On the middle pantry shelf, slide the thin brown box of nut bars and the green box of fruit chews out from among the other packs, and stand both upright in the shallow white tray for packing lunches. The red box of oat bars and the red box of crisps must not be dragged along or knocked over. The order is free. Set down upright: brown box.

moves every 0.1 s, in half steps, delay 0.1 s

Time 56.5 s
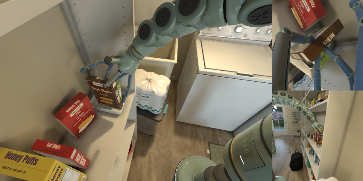C550 R470605352438578508527511596026t500478691i602467689m510514690r489515691l398467690e557517317

R470506545499486504500m489479490r511476489
R480502525498488503500m489479490r511476489
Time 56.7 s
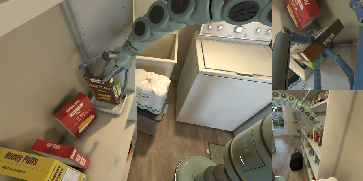C550 R466606358437578506522511597026t500478691i602467689m510514690r489515691l398467690e557521328

R490500510m489479490r510476488
R494500501m490479490r510475489
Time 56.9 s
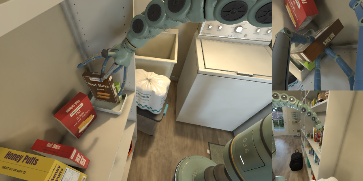C550 R464606360437578503519512598026t500479691i602467689m510514690r489515691l398467690e556524335

Rm490479490r510475489
R500500500501498503500t500534484m490479490r510475489
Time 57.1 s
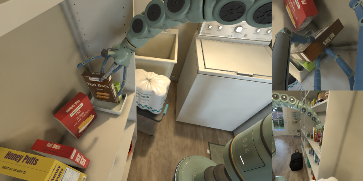C550 R464606360437577502518512598026t500478691i602467689m510514690r489515691l398467690e556525336

R500500500m490478490r510475489
Rm490478490r509475489
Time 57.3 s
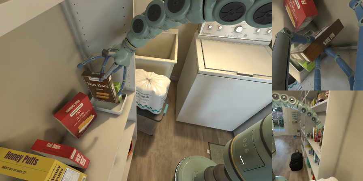C550 R464607360436577502518512598026t500478691i602467689m510514690r489515691l398467690e557525336

Rm490478490r509475489
Rm490478490r509475489
R501504498499500502500m490478490r509475489
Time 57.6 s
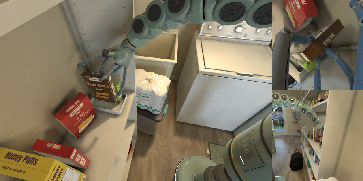C550 R464607360436577502517512598026t500478691i602467689m510514690r489515690l398467690e557525336

R499520497501502506500m491478490r509474489
R501540498503504507500m491478490r509474489
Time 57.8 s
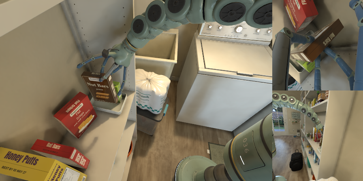C550 R464607360436577502517512598026t500479691i602467689m510514690r489515690l398467690e557525336

R503554499503504507500m491478490r508474489
R501558498503502507500m491478490r508474489
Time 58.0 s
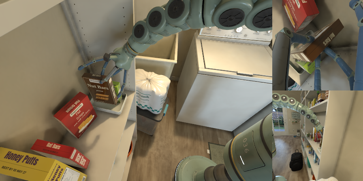C550 R464611360434575503518512598026t500478691i602467689m510514690r489515691l398467690e557528335

R500554500m491478490r508474489
R500542500m491478490r508474489
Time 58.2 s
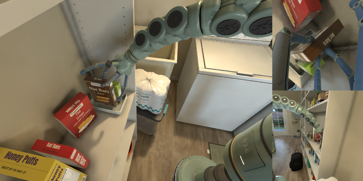C550 R464618360432574505519511598026t500479691i602467689m510514690r489515691l398467690e557533335

R500530500m491478490r508474489
R503520499m492477490r507473489
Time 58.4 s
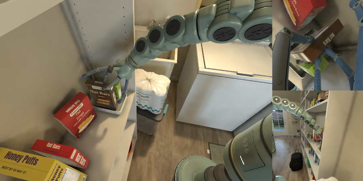C550 R464622360432573505519511598026t500479691i602467689m510514690r489515690l398467690e557537336

R501508498m492477490r507473489
Rm492477490r507473489
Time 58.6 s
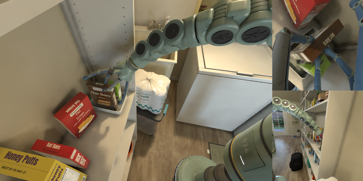C550 R464625360432573505519511598026t500478691i602467689m510514690r489515691l398467690e557539336

Rm492478491r507473489
Rm492478491r507473489
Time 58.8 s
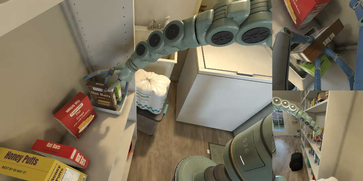C550 R464625360432573505519511598027t500478691i602467689m511515691r489515691l398467690e557539336

Rt500523491m495485495r506484494
Rt500505498m499496499r501496499
R500498500t500499500m500501500r500501500
Rt500499500m501501500r499501500
R500496500t500499500m501502500r499502500
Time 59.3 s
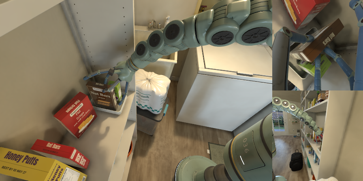C550 R464625360432573505519511598030t500476692i602467689m511515691r488516691l398467690e557539336

Rt500499500m501502500r499502500
R502492501t500494500i510497495m505507500r496506500l490497495
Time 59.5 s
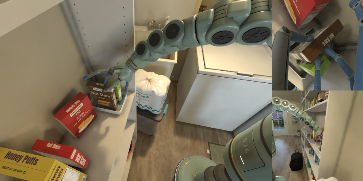C550 R464624360432573505519511598032t500475692i602467689m512517691r487517691l398467690e557539336

R508480498t500489499i523493487m508511500r492511500l480494489
R519464496498500499500t500485499i524492486m510514500r490514500l476492485
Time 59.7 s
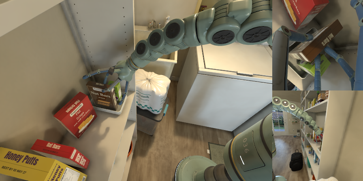C550 R464623360432573505519511598041t500471692i608465686m515520691r485521691l392465687e557538336

R536448493499502494500t500484500i521493485m511514500r489514500l481494487
R549434492498504489500t500490500i513496489l485495488
